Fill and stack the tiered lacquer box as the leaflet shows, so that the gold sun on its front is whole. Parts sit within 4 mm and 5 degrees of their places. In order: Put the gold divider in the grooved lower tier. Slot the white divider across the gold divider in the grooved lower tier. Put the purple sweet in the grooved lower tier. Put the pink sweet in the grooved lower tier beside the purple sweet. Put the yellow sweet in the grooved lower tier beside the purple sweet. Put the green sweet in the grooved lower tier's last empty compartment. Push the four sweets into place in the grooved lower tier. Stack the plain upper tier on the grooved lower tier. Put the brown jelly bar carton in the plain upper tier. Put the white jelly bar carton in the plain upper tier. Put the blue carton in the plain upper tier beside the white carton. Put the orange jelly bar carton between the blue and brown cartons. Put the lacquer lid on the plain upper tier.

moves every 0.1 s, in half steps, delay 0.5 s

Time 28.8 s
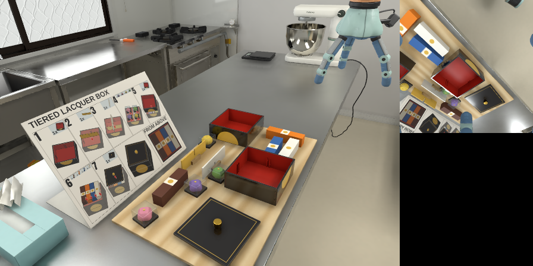C529 R587558418500600500476500403142t500418647i571541647m429541647e654485364

hold
B504503498
B515509492
B528516484
B540523477
B546527474
B546527475
B540524477
B530518482
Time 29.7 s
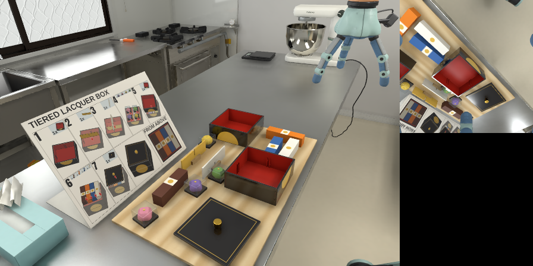C529 R584558418500600500474500403142t500418647i571541647m429541647e651485363

B517510490
hold
hold
hold
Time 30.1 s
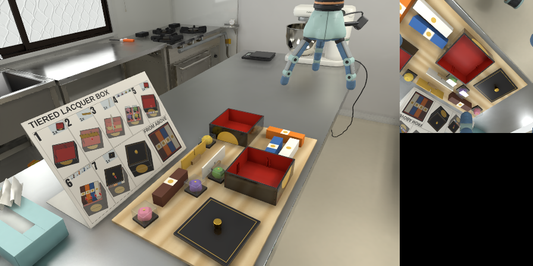C529 R565558416500600500467500406142t500418647i571541647m429541647e630485358

hold
hold
hold
hold
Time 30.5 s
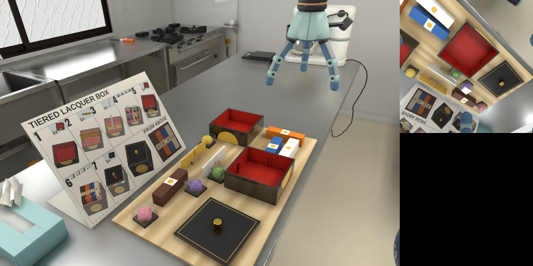C529 R559558417501600500465500406142t500418647i571541647m429541647e620485356

R499492502t500511500i491495500m509495500
R494488500500504500500t500512500i490494500m510494500
R485502506500512500500t500510499i491495499m509495499
R471520512500520500500t500507499i491495499m509495499
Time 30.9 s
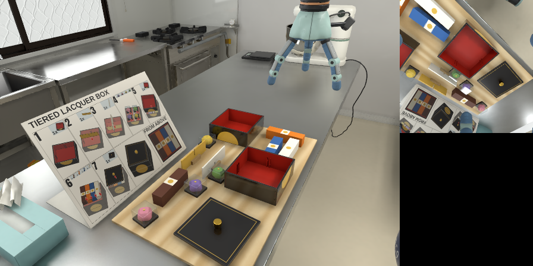C529 R560558417500600500465500406142t500418647i571541647m429541647e621485356

R456536518500530500500t500506500i490494500m510494500
R446546520500540500500t500506500i489494500m511494500
R442552522500544500500t500506500i489494500m511494500
R441552524502542501500t500507500i490494500m510494500
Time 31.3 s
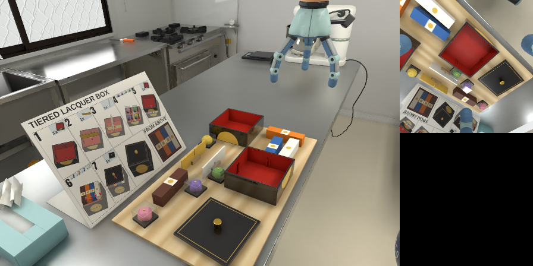C529 R559557417500600500462500407126t500429647i562536647m438536647e620485356

R443552525502542501500t500508500i490494500m510494500
R441550524500542503500t500508500i490494500m510494500
R441550524500544503500t500509500i490494500m510494500
R441552524500544500500t500509500i490494500m510494500
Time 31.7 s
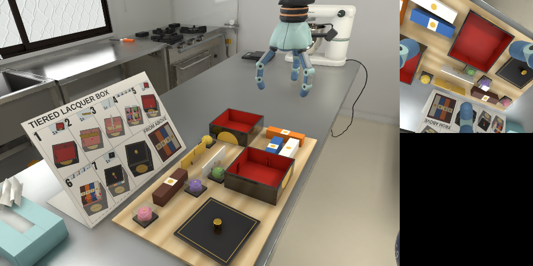C529 R549565421501600500441501420103t500437647i550529647m450529647e613486363

R441552524502542501500t500511500i490494500m510494500
R443552525502542501500t500512500i489494500m511494500
R444550523502542501500t500512500i490494500m510494500
R441552524502542501500t500512500i495497500m505497500
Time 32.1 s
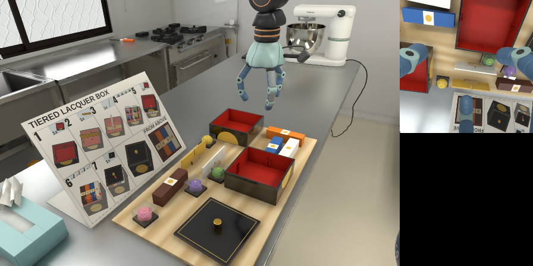C529 R536576426501600500418501443078t500447646i538522647m462522647e602491372

R442552522500542503500t500512500i496498500m504498500
R444552523500544503500t500506500i499499500
R443550525502542501500t500506498i488493496m512493496
R441550524500542500500t500504500i499499500m501499500
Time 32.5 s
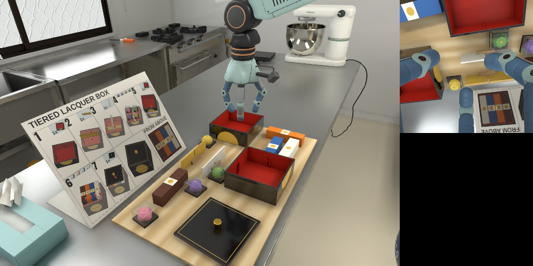C529 R523588432501600501404501473050t500461647i526515647m474515647e590498380

R441552524500544500500t500509497i490494495m510494495
R444552523502542501500t500502501i504503502m495503502
R445550522500540503500
R449544520500538503500
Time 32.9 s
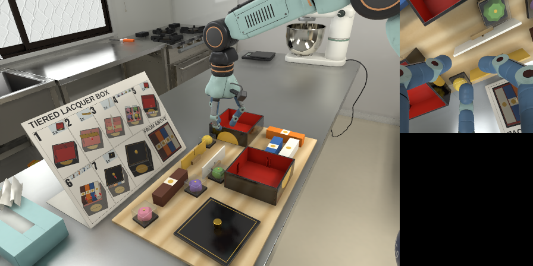C529 R511599437501600501400501505034t500473647i521512647m480512647e578508388

R463532516502526501500
R477522509502516501500
R489510504502508501500i501500500
hold
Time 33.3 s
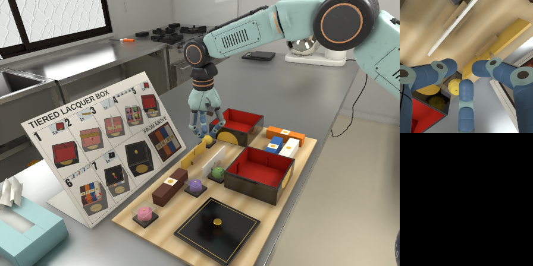C529 R498610443501600501407501537022t500479646i515509645m484509645e567522394

hold
hold
hold
R502508501
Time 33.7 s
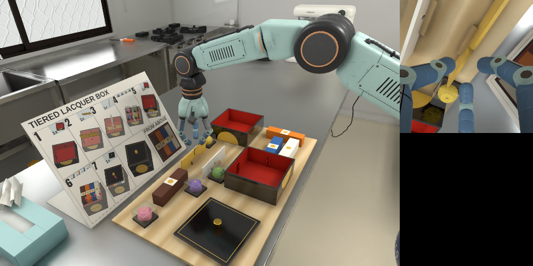C529 R490617446501600501415500553030t500477647i519512647m480511647e560535398

R502516501
R502528501
R502536501500502500500
R502532501
R502522501
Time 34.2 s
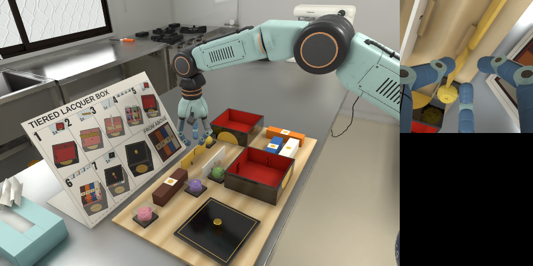C529 R490617446501600501415500553030t500477647i520511647m480512647e560535398

hold
R500502500
hold
hold
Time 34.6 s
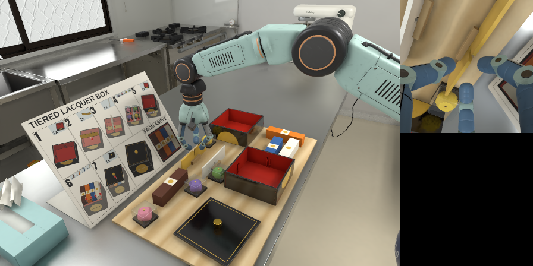C529 R491623446501600501416500554030t500477647i520511647m480512647e560537399

Rt500505500i495497500m505497500
hold
Rt500505500i495497500m505497500
Rt500505500i495497500m506497500
Rt500505500i495497500m505497500
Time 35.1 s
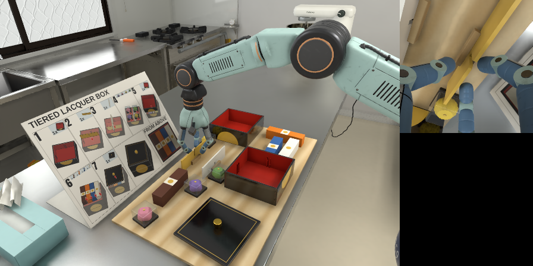C529 R491625446501600501416500554030t500477647i520511647m480512647e559538399

Rt500505500i495497499m506497499
Rt500505500i494497499m506497499
Rt500505500i495497500m505497500
Rt500500499i500499500m505497500
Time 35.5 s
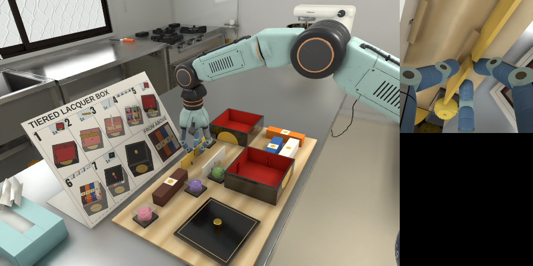C529 R491625446501600501416500554019t500483647i515509647m485509647e559538399

Rt500499499i501500499m505496499
Rt500506497i494496496m505496496
Rt500512496i489493494m508494494
Rt500515493i485491491m511492491
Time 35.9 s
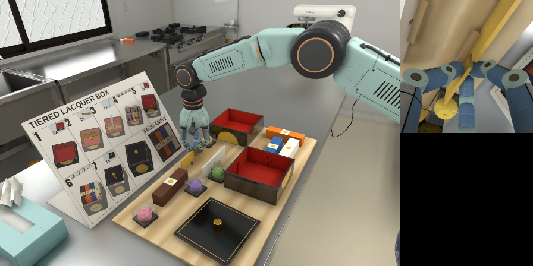C529 R491625446501600501416500554006t500488647i509506647m491506647e559538399

Rt500513494i487492492
R500494500
R500480500m511491492
R501458498
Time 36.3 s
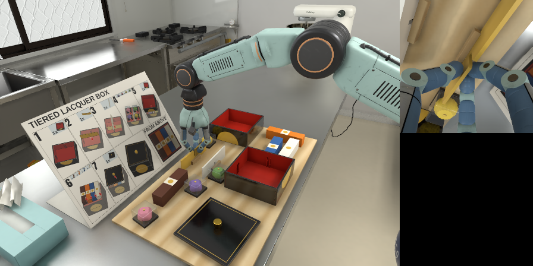C529 R491625446501600501416500554003t500488647i508505646m494504647e559538399

R507434495
R526426485
R553438468501500498500
R574456452503500497500
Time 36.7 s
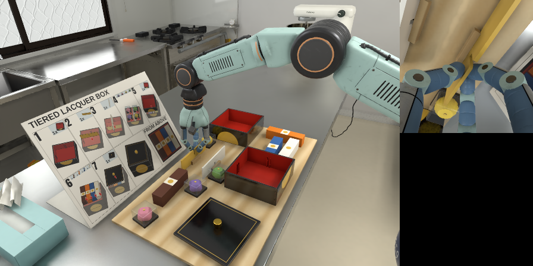C529 R491624446501600501416500554001t500490647i506505646m495505646e559537399

R586472444503500497500
R590484442504500495500
R594488441504500495500
R594488441504500495500
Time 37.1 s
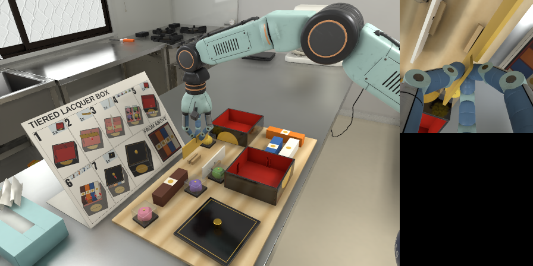C529 R495611444501600501416500554001t500490647i506505646m494505646e563530396

R593486442504500495500
R585488446m510490492
R571494455501500496500
R548506470
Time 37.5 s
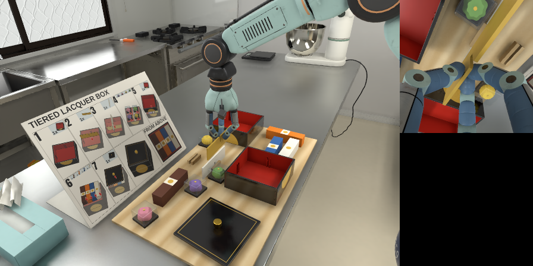C529 R514605431502600505416500554001t500490647i506505646m494505646e576509386

R523518485
R508518496
hold
R500502500
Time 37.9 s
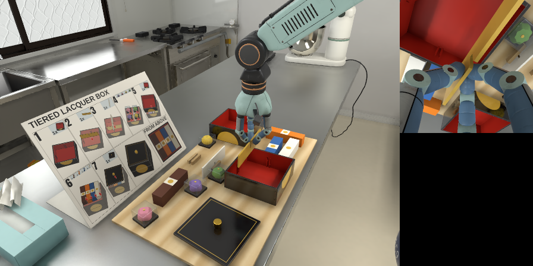C529 R533603419504600507416499554001t500490647i506505646m494504646e591496376

hold
hold
R500510500498496496500
R500520500497494495500
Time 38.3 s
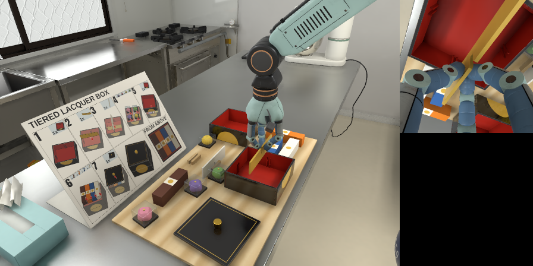C529 R538606416505600507416501554001t500490647i506505646m494504646e595494373

R500518500498496496500
R500512497498498499500
R498510493
R495508493499500502500
R498510499495500503500
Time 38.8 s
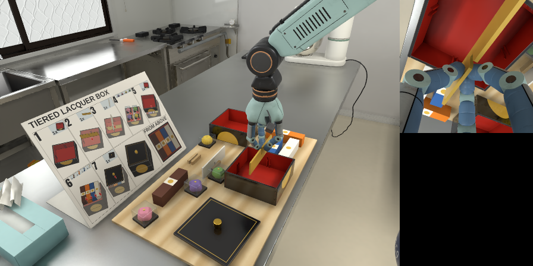C529 R538607416507600507415502553001t500490647i506505646m494504646e594494374

R502514504489500507500
R503518505491500505500
R502520504493500505500t501512493m509489492
R502522501
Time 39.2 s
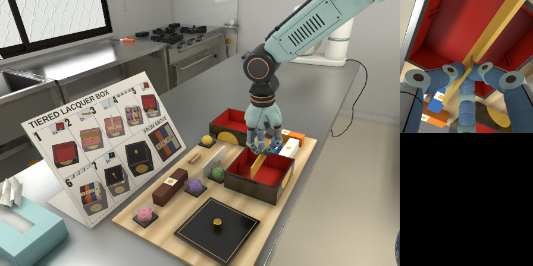C529 R538610415508600506414504551001t500490647i506505646m494504646e592495375

R502524501
R500524500
R498524499
R501530498t501513494m513493492
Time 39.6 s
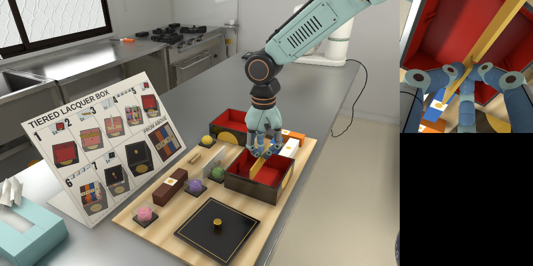C529 R538613415505600500414504551001t500490647i506505646m494504646e591496377

R501532498t501513494
R500524500t501512494
R500518500t501512494
Rt501512494
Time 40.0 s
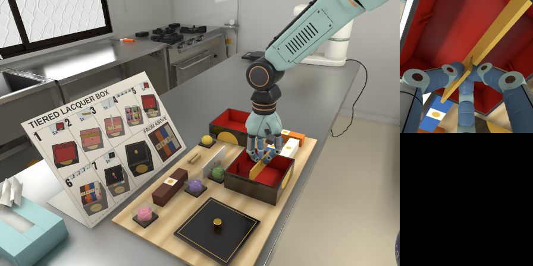C529 R538617416503600499414503551000t500489647i505504645m494503646e589498378

Rt501512494
Rt501512494
Rt501512494
Rt501512494
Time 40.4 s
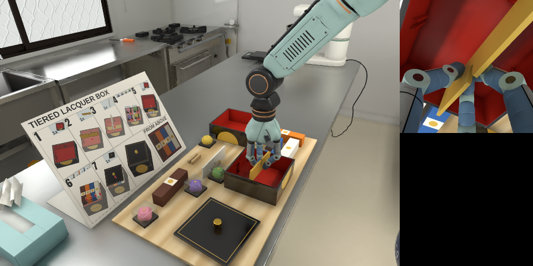C529 R538622416503600499414504551000t500490647i505505645m494504646e587499380

R501502498503500497500t501512494
R501496498508500494500t501512494
R500494500506498492500t501512494
R500494500504498493500t501512494
R500496500500498494500t501512494
R498500499498496496500t501512494
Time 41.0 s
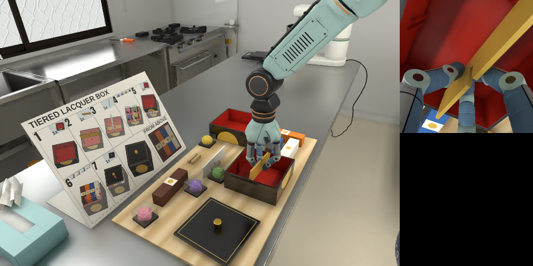C529 R538623416503600499414503551000t500490647i505505645m494504646e586500380

Rt501512494
Rt501512494
R500498500t501512494
Rt501512494
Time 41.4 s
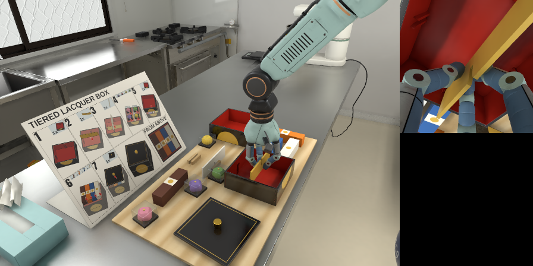C529 R539622416508600503414506550001t500490647i505505645m494504646e586500379

R500500500t501512494
R500506500501500498500t501512494
R500512500503502500500t501512494
R500518500t501512494
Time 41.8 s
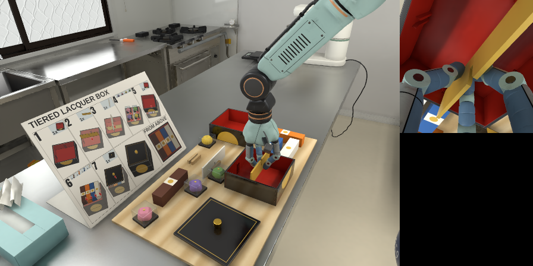C529 R538622416510599502413508549001t500490647i505505645m494504646e585500379

R502522501t501512494
R500522500t501512494
R501518498501500498500t501512494
R500514500t501512494
